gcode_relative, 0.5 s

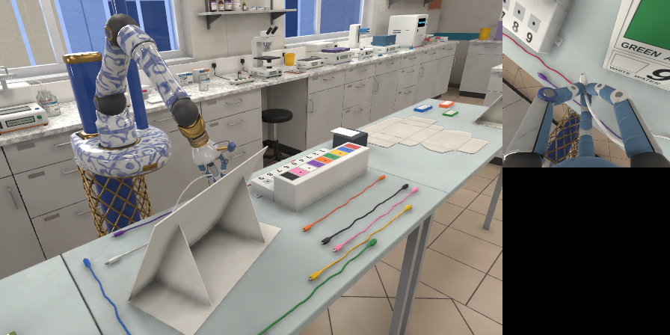R 553 129 119, 5 34 -94, 7 -94 -34, 3, tips 0 -12 146, 7 4 146, -7 4 147. Base. Camera 1335 -393 593, -69 58 -42, 66 75 -4

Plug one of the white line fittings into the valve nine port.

G91 G1 X-2.3 Y-56.7 Z63.1 A-21.7 B2.6 C-2.6 S0.0
